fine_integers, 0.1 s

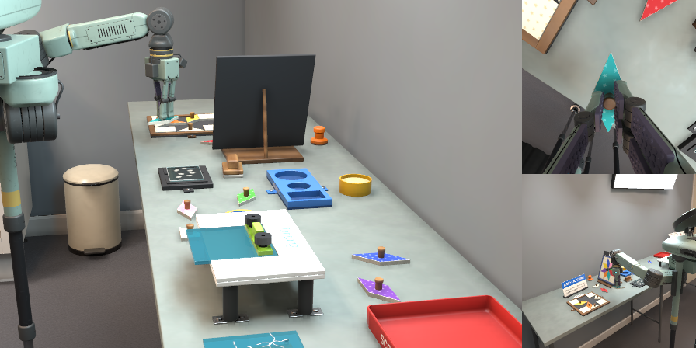R 458 388 105, 0 -1 -100, 79 -61 1, 12. Base. Camera 856 -1700 589, -6 95 -30, 100 6 1
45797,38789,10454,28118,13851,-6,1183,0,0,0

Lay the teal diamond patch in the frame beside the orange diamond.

45015,44169,10400,28608,13030,28,23,-3,4,0
